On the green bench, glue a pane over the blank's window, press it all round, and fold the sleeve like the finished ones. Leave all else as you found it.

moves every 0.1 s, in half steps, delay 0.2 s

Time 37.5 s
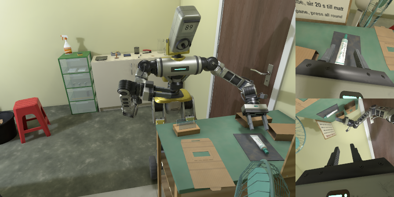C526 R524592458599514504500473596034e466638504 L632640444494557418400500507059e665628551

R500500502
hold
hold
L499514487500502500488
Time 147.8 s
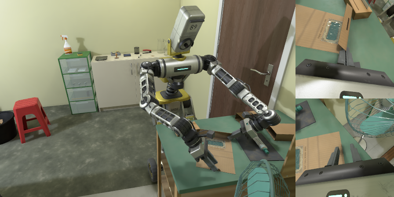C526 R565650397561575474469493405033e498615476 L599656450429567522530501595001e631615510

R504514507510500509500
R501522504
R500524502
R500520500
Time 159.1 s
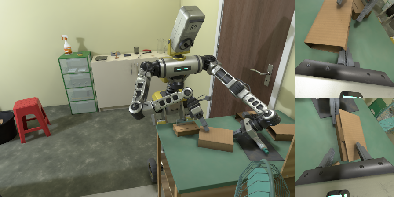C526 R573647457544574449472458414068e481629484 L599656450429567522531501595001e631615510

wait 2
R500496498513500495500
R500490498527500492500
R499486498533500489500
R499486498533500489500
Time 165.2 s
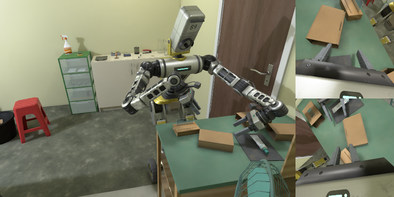C526 R560620460558581493470514406028e473619481 L607645454429567522530500595079e639613513

L522442509e529460507
L521450509e523464505
L517460508e519470506
L509478504
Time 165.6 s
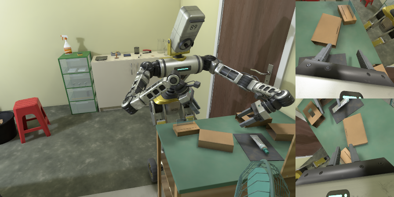C526 R560620460558581493470514406028e473619481 L612633456429567522530500595079e645607515

hold
hold
hold
hold
L500500500
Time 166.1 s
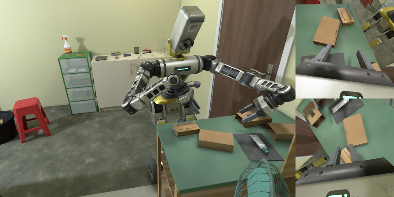C526 R560620460558581493470514406028e473619481 L614629457429567522530500595079e647603515

L500500502
L500498502
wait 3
R500500500500500500540
R500500500500500500540
R500500500500500500540
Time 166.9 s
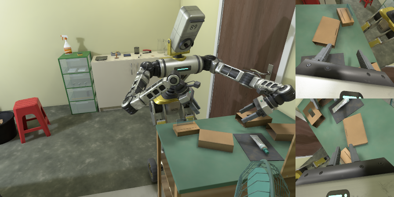C526 R560620460558581493470514406028e473619481 L614628457429567522530500595079e647603516

R500500500500500500522
hold
hold
hold
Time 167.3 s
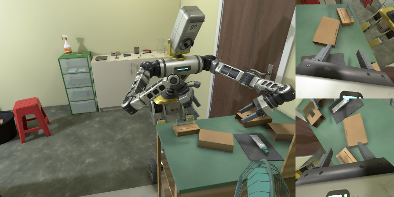C526 R560620460558581493470514406079e473619481 L614628457429567522530500595079e647603516

hold
hold
hold
R500498500
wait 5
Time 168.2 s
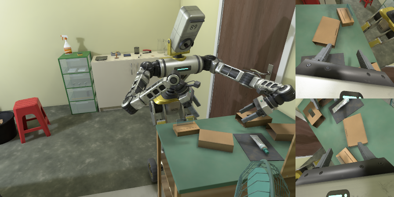C526 R560620460558581493470514406079e473619481 L614628457429567522530500595079e647603516

hold
hold
hold
hold
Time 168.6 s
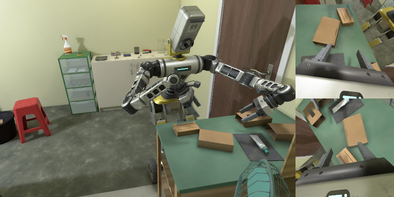C526 R560620460558581493470514406079e473619481 L614628457429567522530500595079e647603516

hold
hold
hold
hold
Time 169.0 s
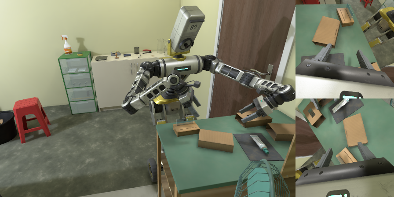C526 R560620460558581493470514406079e473619481 L614628457429567522530500595079e647603516

done
